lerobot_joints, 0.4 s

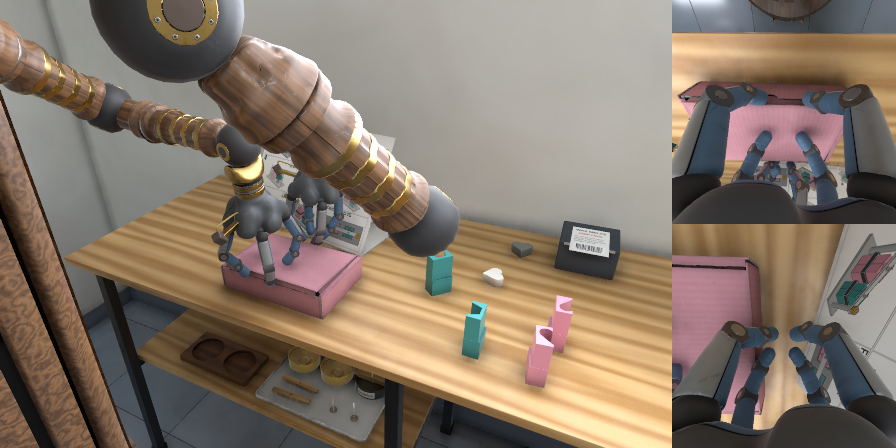R joints 34 44 -83 98 49 -95 101, 618 -21 855, -1 13 -99, 72 -69 -10, 29, tips 0 -25 179, 24 0 179, 0 24 179, -30 -3 181. L joints 28 61 -111 124 48 -92 57, 429 -21 877, 12 0 -99, -71 70 -9, 71, tips 0 49 178, 48 4 179, -1 -42 177, -43 -3 177. Torso joints 428. Base. Camera -242 -589 1425, 76 44 -47, 48 -87 -4
{"right_j1.pos": 33.8, "right_j2.pos": 44.4, "right_j3.pos": -82.7, "right_j4.pos": 97.8, "right_j5.pos": 49.5, "right_j6.pos": -94.8, "right_j7.pos": 101.3, "right_grip.pos": 15, "right_thumb_x.pos": 0.0, "right_thumb_y.pos": -24.6, "right_thumb_z.pos": 178.9, "right_index_x.pos": 24.3, "right_index_y.pos": 0.4, "right_index_z.pos": 178.7, "right_middle_x.pos": 0.3, "right_middle_y.pos": 24.0, "right_middle_z.pos": 179.0, "right_ring_x.pos": -29.6, "right_ring_y.pos": -3.4, "right_ring_z.pos": 180.5, "left_j1.pos": 28.4, "left_j2.pos": 61.2, "left_j3.pos": -111.0, "left_j4.pos": 124.4, "left_j5.pos": 47.7, "left_j6.pos": -92.3, "left_j7.pos": 56.9, "left_grip.pos": 37, "left_thumb_x.pos": 0.0, "left_thumb_y.pos": 48.6, "left_thumb_z.pos": 178.4, "left_index_x.pos": 47.7, "left_index_y.pos": 3.9, "left_index_z.pos": 178.8, "left_middle_x.pos": -1.3, "left_middle_y.pos": -42.4, "left_middle_z.pos": 177.0, "left_ring_x.pos": -43.4, "left_ring_y.pos": -3.0, "left_ring_z.pos": 177.3, "t1.pos": 427.8, "forward.pos": 0.0, "left.pos": 0.0, "turn_left.pos": 0.0}

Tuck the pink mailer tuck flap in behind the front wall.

{"right_j1.pos": 34.7, "right_j2.pos": 43.7, "right_j3.pos": -83.3, "right_j4.pos": 98.5, "right_j5.pos": 48.7, "right_j6.pos": -94.1, "right_j7.pos": 101.4, "right_grip.pos": 15, "right_thumb_x.pos": 0.0, "right_thumb_y.pos": -23.9, "right_thumb_z.pos": 178.1, "right_index_x.pos": 24.7, "right_index_y.pos": 0.4, "right_index_z.pos": 178.9, "right_middle_x.pos": 0.3, "right_middle_y.pos": 24.4, "right_middle_z.pos": 179.1, "right_ring_x.pos": -38.0, "right_ring_y.pos": -3.6, "right_ring_z.pos": 183.0, "left_j1.pos": 29.2, "left_j2.pos": 60.5, "left_j3.pos": -108.0, "left_j4.pos": 119.7, "left_j5.pos": 57.2, "left_j6.pos": -90.4, "left_j7.pos": 50.9, "left_grip.pos": 36, "left_thumb_x.pos": 0.0, "left_thumb_y.pos": 46.1, "left_thumb_z.pos": 178.2, "left_index_x.pos": 45.7, "left_index_y.pos": 1.9, "left_index_z.pos": 178.8, "left_middle_x.pos": 0.7, "left_middle_y.pos": -43.4, "left_middle_z.pos": 178.0, "left_ring_x.pos": -43.8, "left_ring_y.pos": 2.1, "left_ring_z.pos": 177.6, "t1.pos": 426.7, "forward.pos": -0.1, "left.pos": 0.1, "turn_left.pos": 0.0}
